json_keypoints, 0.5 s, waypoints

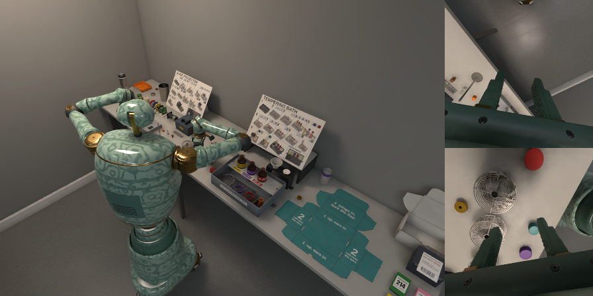R 404 -196 912, 0 0 -100, -100 -3 0, 55. L 399 249 1034, 0 1 -100, -26 97 1, 41. Base. Camera -765 -623 2008, 73 18 -65, 24 -97 0
{"right": {"points": [404.9, -195.8, 1032.0, 441.6, -194.9, 911.9, 367.2, -196.9, 912.2]}, "left": {"points": [398.5, 247.9, 1154.1, 390.6, 278.7, 1034.4, 406.5, 219.5, 1033.8]}, "base": [0.0, 0.0, 0.000]}

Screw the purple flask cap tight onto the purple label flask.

{"right": {"points": [412.4, -61.1, 983.5, 448.9, -58.9, 863.3, 374.4, -61.6, 863.7]}, "left": {"points": [398.7, 248.3, 1153.9, 390.8, 278.9, 1034.1, 406.6, 219.7, 1033.6]}, "base": [-0.1, 0.0, 0.000]}
